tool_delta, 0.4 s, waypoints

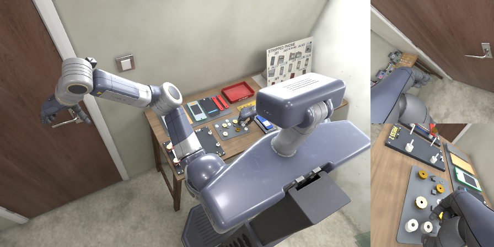R 400 1031 780, 0 100 0, -100 0 -2, 16, tips 15 25 124, 15 69 125, 7 43 74, -10 40 66, -21 39 60. L -350 552 424, 0 100 0, 98 0 -18, 96, tips 15 12 123, 21 -106 124, 4 -106 125, -13 -107 122, -28 -104 102. Base. Camera 1919, 3 80 60, 100 -4 0

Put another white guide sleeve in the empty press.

R500500507500500500495t500504500i500496500m500500500r500500500l500500500 B500500500
